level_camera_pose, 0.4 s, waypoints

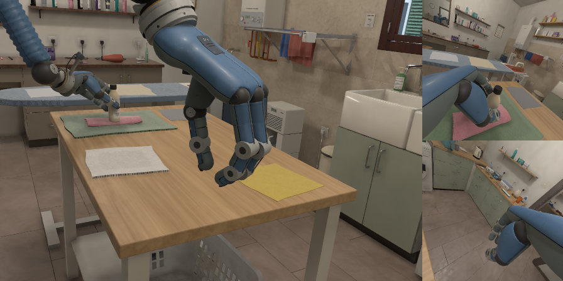R 32 225 575, 0 100 0, 88 0 -47, 29, tips 27 47 198, 37 102 200, 7 102 200, -22 102 194. L -370 350 1476, 72 62 31, 32 10 -94, 37, tips 27 -43 198, 37 -106 200, 7 -107 200, -22 -101 194. Camera 448, 2 31 95, 100 -7 0
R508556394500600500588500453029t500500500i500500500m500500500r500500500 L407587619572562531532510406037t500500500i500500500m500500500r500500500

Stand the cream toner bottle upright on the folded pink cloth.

Rt499500501m500500499 L407588619572562531532510406023t501493499i500505499m500503499
